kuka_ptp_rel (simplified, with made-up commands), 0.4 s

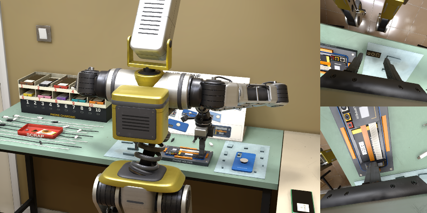R joints 78 49 -107 131 -114 76 -2, 289 -160 38, 0 0 -100, 100 -4 0, 0. L joints 72 30 -102 134 -116 86 -76, 237 72 51, 0 0 -100, 4 100 0, 60. Torso joints 420. Base. Camera -1453 -405 871, 91 22 -34, 24 -97 1

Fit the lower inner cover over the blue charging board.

R: PTP_REL {A1 3.68, A2 2.74, A3 1.95, A4 3.44, A5 4.26, A6 2.54, A7 -4.09}
R: GRIP(33.9)
L: PTP_REL {A1 -0.05, A2 -0.05, A3 -0.09, A4 0.20, A5 -0.21, A6 0.08, A7 0.27}
